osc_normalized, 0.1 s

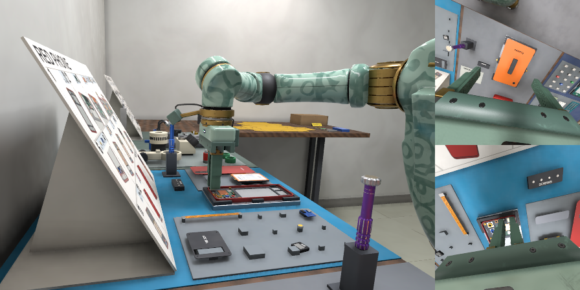R 558 -294 33, 0 0 -100, -15 -99 0, 11. L 535 224 234, 0 0 -100, 0 100 0, 110. Base. Camera 807 268 221, -40 -90 -18, -91 40 5

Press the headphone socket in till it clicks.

[-0.002, 0.000, -0.001, 0.000, 0.000, 0.000, 0.99, 0.000, 0.000, 0.000, 0.000, 0.000, 0.000, -1.00, 0.000, 0.000, 0.000]
